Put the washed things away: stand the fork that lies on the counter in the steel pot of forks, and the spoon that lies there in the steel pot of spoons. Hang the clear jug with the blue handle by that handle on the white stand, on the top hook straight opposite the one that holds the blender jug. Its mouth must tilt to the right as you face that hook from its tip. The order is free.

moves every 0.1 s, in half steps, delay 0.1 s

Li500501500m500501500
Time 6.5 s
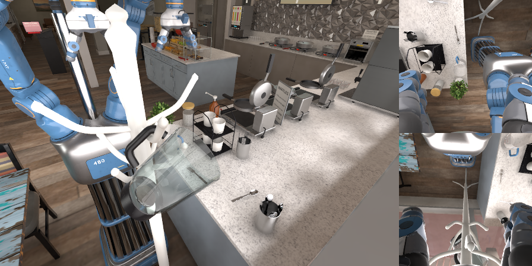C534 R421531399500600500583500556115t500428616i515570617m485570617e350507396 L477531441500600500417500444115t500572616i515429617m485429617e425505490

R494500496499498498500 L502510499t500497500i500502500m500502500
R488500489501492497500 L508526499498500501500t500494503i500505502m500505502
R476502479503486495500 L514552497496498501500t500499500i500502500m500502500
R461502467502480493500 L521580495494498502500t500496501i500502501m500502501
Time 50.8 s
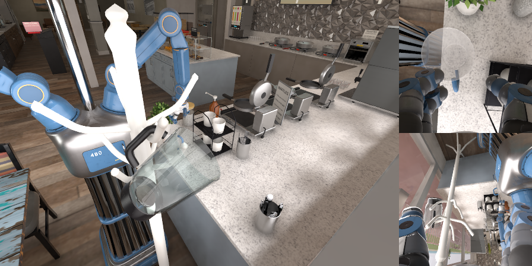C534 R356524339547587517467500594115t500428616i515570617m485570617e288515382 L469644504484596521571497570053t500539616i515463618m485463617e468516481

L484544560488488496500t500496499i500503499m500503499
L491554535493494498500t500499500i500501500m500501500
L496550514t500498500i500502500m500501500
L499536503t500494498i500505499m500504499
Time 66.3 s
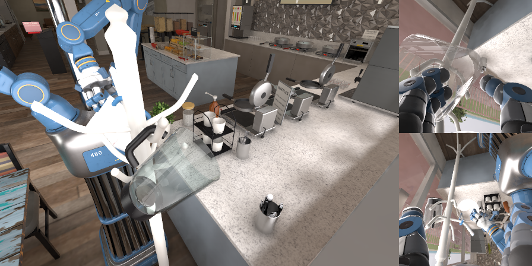C534 R356524339547587517467500595115t500428616i515570617m485570617e288515382 L426566387547582468522525594039t500532616i515470617m485469617e433493469

L479472507t500501500i500499500
L473466507
L471462508t500503500i500497500m500497500
L465454508t500504500i500496500m500496500
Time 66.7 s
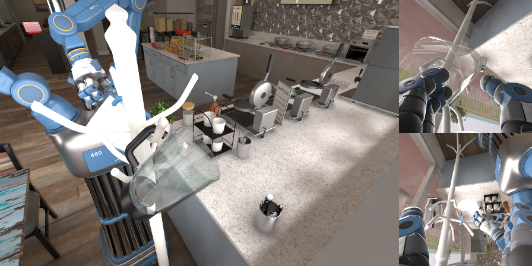C534 R356524339547587517467500595115t500428616i515570617m485570617e288515382 L421559388547582467522525594041t500533616i515469617m485469617e431492471

L457446510t500503500i500497500m500497500
L453442511t500507500i500493500m500493500
L455442511t500502500i500497500m500497500
L467456509t500506500i500494500m500494500
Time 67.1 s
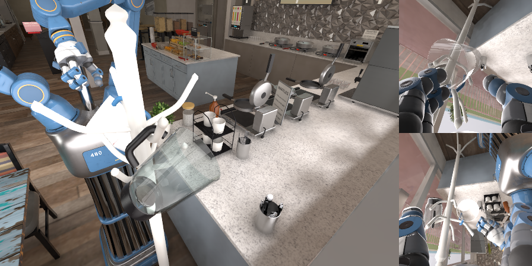C534 R356524339547587517467500595115t500428616i515570617m485570617e288515382 L412548390547582467522525594050t500537616i515465617m485465617e430492472

L479474505
L491488503
hold
hold
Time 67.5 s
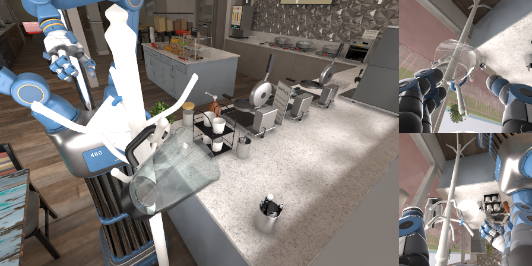C534 R356524339547587517467500595115t500428616i515570617m485570617e288515382 L408543391547582467522525594058t500541616i515460617m485460617e429491471

hold
hold
hold
hold
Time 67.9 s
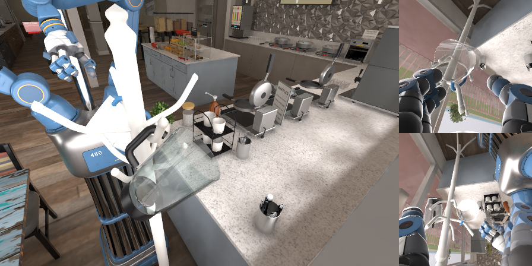C534 R356524339547587517467500595115t500428616i515570617m485570617e288515382 L408543391547582468522525594059t500542616i515460617m485460617e429491471

hold
hold
hold
hold
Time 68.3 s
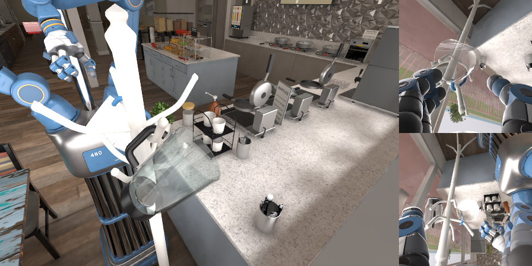C534 R356524339547587517467500595115t500428616i515570617m485570617e288515382 L408543391547582468522525594059t500542616i515460617m485460617e429491471

done
